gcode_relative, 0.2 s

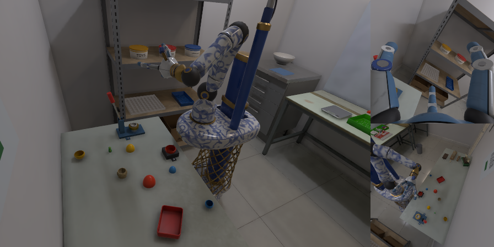R 347 -46 1223, 20 -98 -8, -98 -20 -1, 142, tips 0 -82 147, 71 41 147, -71 41 147. Base. Camera 682 832 1527, -43 -71 -56, -88 45 11

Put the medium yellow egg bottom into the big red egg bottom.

G91 G1 X35.7 Y-3.6 Z2.0 A2.0 B-2.0 C6.1 S142.1
